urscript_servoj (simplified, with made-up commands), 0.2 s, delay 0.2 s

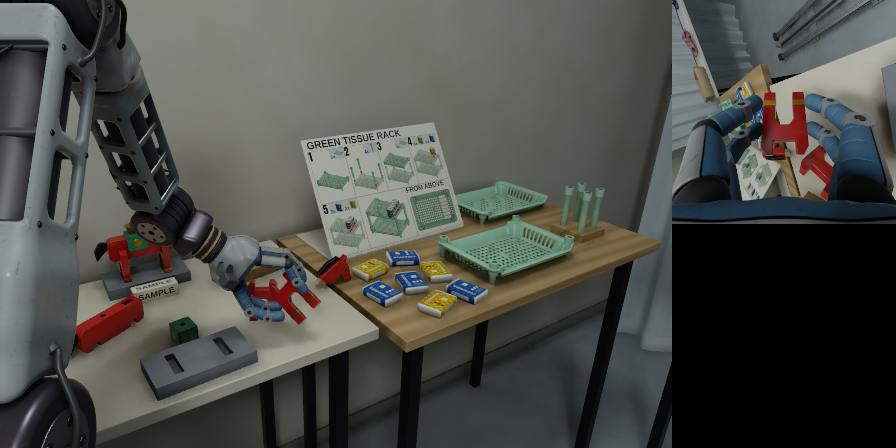R joints -12 26 126 -77 50 -37, 809 -84 93, 30 -69 -65, -27 60 -76, 46, tips 18 -31 147, 18 31 147, -18 34 147, -18 -33 147. Torso joints 311. Camera 62 -359 554, 90 23 -38, 24 -97 0
servoj([-0.2095, 0.4615, 2.2031, -1.3467, 0.8645, -0.6455])
rq_move(163)
set_thumb([0.018, -0.031, 0.147])
set_index([0.018, 0.031, 0.147])
set_middle([-0.018, 0.034, 0.147])
set_ring([-0.018, -0.033, 0.147])
set_torso([0.311])

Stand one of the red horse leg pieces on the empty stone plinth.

servoj([-0.2376, 0.4597, 2.1248, -1.0517, 0.9307, -0.2358])
rq_move(162)
set_middle([-0.018, 0.018, 0.144])
set_ring([-0.018, -0.019, 0.144])
